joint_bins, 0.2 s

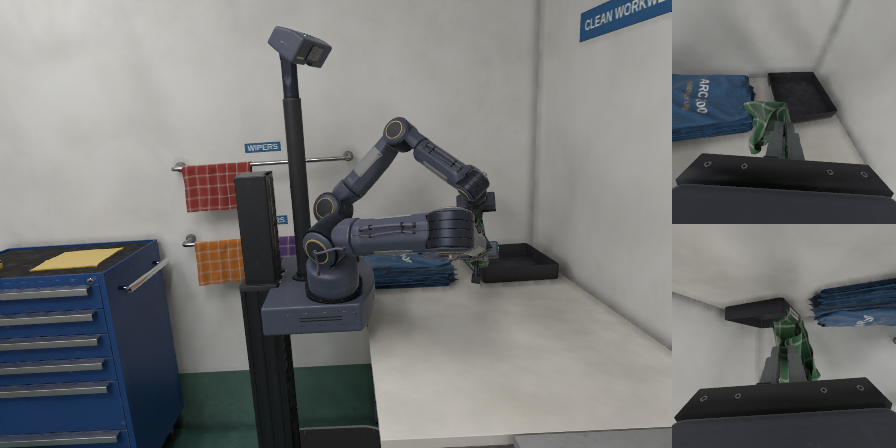R joints 33 68 55 105 -30 7 -62, 519 48 985, 30 86 -41, -95 30 -7, 10. L joints -28 52 11 82 -74 98 -43, 531 110 1100, 29 78 -56, 95 -29 9, 3. Torso joints 578. Base. Camera 119 -1312 1420, -3 97 -22, 100 2 -7

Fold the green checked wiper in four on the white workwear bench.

129 106 122 135 129 144 132 14 131 122 136 135 144 120 141 0 128 128 128 128
